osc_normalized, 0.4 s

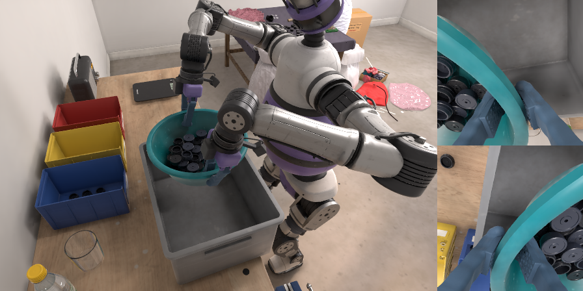R 500 127 1137, 22 16 -96, -9 99 14, 13. L 484 361 1138, 25 -14 -96, -7 99 -16, 13. Camera 589 814 1667, -19 -71 -68, -96 27 -1

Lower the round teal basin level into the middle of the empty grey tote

[-0.001, 0.250, -0.007, 0.000, 0.000, 0.000, 1.00, -0.007, 0.251, -0.008, 0.000, 0.000, 0.000, 1.00]
